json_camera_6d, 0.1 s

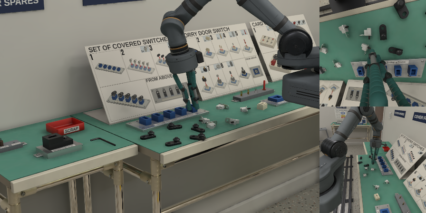R 119 -4 1880, 25 91 33, -27 39 -88, 16. Base. Camera 601, -2 -96 -28
{"arm": {"position": [0.119, -0.004, 1.880], "rotation": [0.930, -0.130, -0.343, -0.268, 0.395, -0.879], "gripper": 0.016}, "base": [0.000, 0.000, 0.000]}

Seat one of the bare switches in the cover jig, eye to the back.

{"arm": {"position": [0.126, 0.017, 1.887], "rotation": [0.930, -0.131, -0.343, -0.268, 0.395, -0.879], "gripper": 0.016}, "base": [0.000, 0.000, 0.000]}
